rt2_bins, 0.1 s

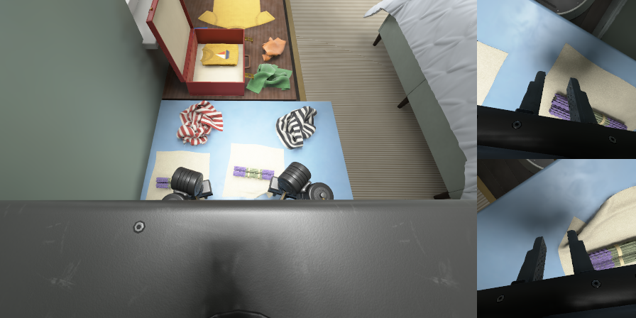R 291 -162 865, 0 0 -100, 29 96 0, 30. L 282 148 863, 1 0 -100, -24 97 0, 31. Base. Head 0 66. Camera 109 0 1618, 41 0 -91, 0 -100 0

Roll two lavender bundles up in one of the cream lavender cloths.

0 123 124 128 127 128 140 192 128 123 129 128 128 115 184 128 128 128 128 128
